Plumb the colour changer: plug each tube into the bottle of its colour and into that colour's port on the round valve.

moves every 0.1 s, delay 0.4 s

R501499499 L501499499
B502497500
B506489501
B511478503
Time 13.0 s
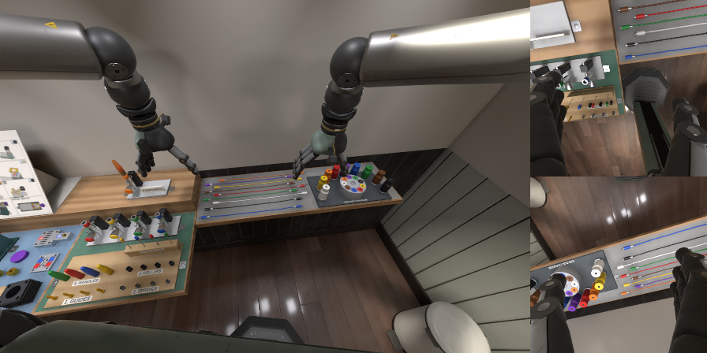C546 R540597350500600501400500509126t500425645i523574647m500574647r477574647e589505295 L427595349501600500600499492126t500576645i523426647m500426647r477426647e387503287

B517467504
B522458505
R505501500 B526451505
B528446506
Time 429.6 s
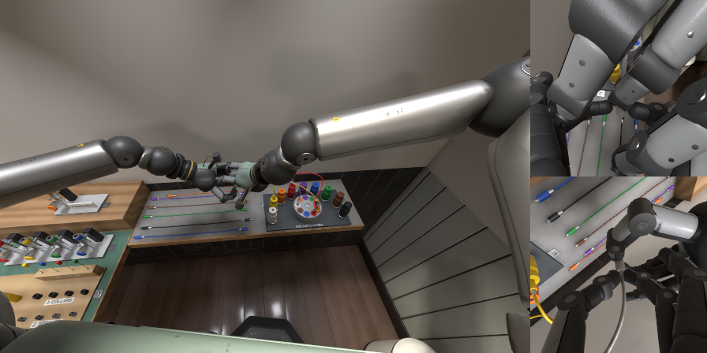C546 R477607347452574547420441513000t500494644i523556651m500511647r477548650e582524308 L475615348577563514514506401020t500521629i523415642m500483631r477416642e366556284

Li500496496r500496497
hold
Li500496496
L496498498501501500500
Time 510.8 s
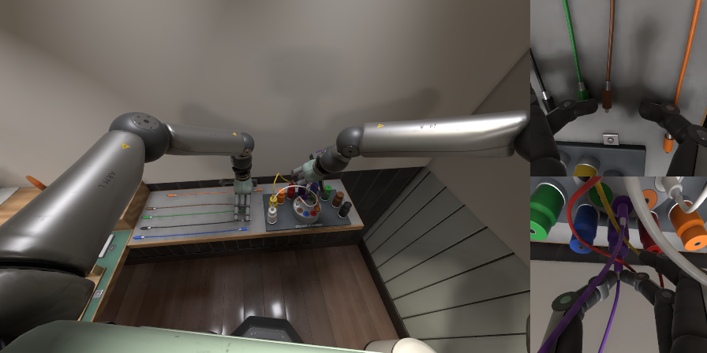C546 R539631375488585551404502474001t500489644i523532646m500509646r477541647e602533301 L477665367499599490506510599044t500532629i523399631m500470630r477397629e436551325

hold
Rm500496499 Lm500500501
Rm500495498
R500504498m500493498
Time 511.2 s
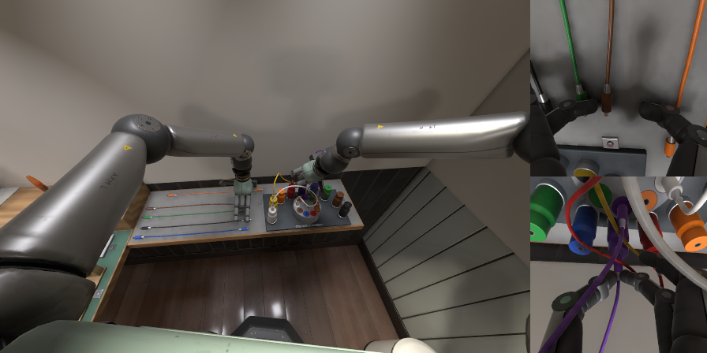C546 R539631376488585551404502474001t500489644i523532646m500508646r477541647e602533301 L477666367499599490506510599044t500531629i523399631m500470630r477397629e436552326

R500503498m500490497
hold
hold
Rt500501500i500529502m500495499r500526500
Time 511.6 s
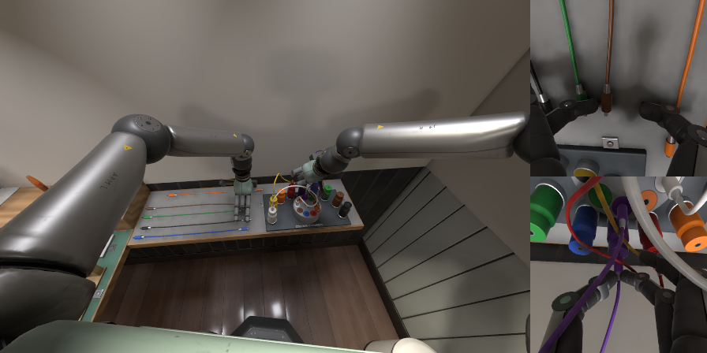C546 R539631376488585551403502474001t500490644i523532646m500509646r477541647e602533301 L477666367499599490506510599044t500532629i523399631m500470631r477397629e436552326

Rt500509496i500566486m500483492r500557486
Rt500517491i500555489m500473484r500547489
R501503499t500520489i500526492m500469481r500521493
Ri500498501r500497502
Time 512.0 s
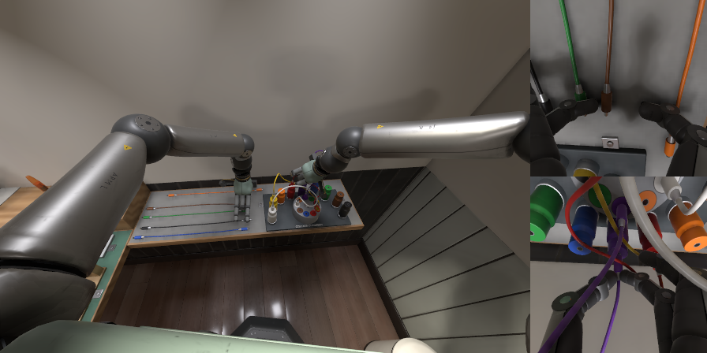C546 R539631375488585551404502474001t500489644i523533647m500508646r477542647e602533301 L477666367499599490506510599044t500532629i523399631m500470631r477397629e436552326

hold
Ri500494504r500493504
Ri500496502r500495503
Ri500495502r500494503
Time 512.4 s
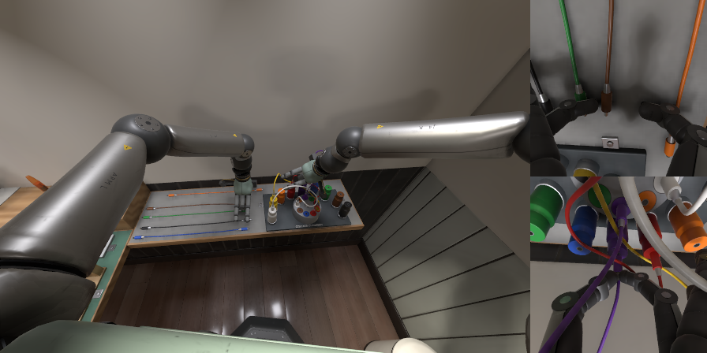C546 R539631375488585551404502474000t500490644i523589639m500507646r477590639e602533301 L477666367499599490506510599044t500532629i523399631m500470631r477397629e436552326

Ri500491504r500488505
Ri500487505r500487505
Ri500487505r500489504
Ri500486504r500491502
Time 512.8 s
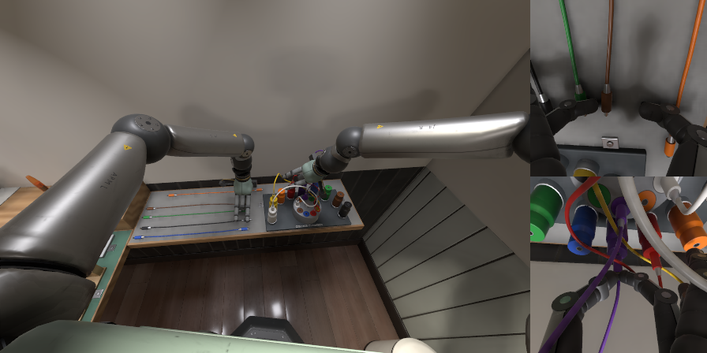C546 R539631375488585551404502474000t500490644i523582644m500507646r477582643e602533301 L477666367499599490506510599044t500532629i523399631m500470631r477397629e436552326

Ri500488503r500493501
Ri500490502r500494501
Rt500519490i500492501r500494501
hold
